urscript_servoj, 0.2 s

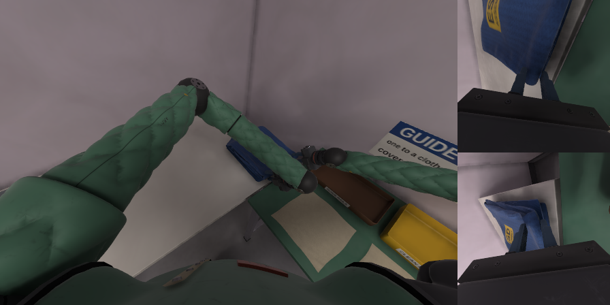R joints 50 76 -81 120 -135 26 -62, 668 -369 70, 58 40 -71, -59 -40 -70, 28. L joints 87 -10 -121 104 58 -102 65, 554 -205 71, 58 40 -71, -58 -40 -71, 28. Torso joints 767. Base. Head 0 49. Camera 142 -8 723, 65 0 -76, 0 -100 -1
servoj([0.8689, 1.3350, -1.4069, 2.0886, -2.3500, 0.4622, -1.0899]) # right
rq_move(190) # right
servoj([1.5125, -0.1691, -2.1093, 1.8206, 1.0125, -1.7875, 1.1421]) # left
rq_move(189) # left
set_torso([0.767])
set_base([0.000, 0.000, 0.0000])
set_head([0.0012, 0.8486])

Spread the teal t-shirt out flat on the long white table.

servoj([0.8642, 1.3754, -1.4114, 2.1158, -2.3449, 0.4456, -1.0954]) # right
servoj([1.5116, -0.1931, -2.0980, 1.8272, 1.0317, -1.8093, 1.1614]) # left
set_torso([0.768])
set_base([0.000, 0.000, 0.0007])
